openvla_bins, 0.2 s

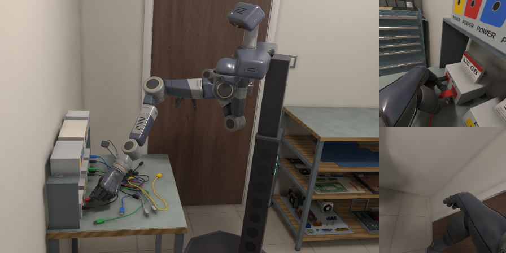R -19 -111 2238, -8 93 36, -95 -18 26, 96, tips 15 -12 123, 21 106 124, 4 106 125, -13 107 122, -28 104 102. L -367 268 1438, -70 69 18, -13 -37 92, 4, tips 15 -33 124, 16 -60 125, 7 -45 62, -10 -43 56, -22 -42 51. Base. Camera 834, 8 -93 -36

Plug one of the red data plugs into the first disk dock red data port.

128 128 128 128 128 128 255 128 128 128 128 128 128 128 128 128 128 128 128 128 128 128 127 128 128 128 128 128 0 128 126 127 128 129 127 128 128 128 128 128 128 128 128 128 128 128 128
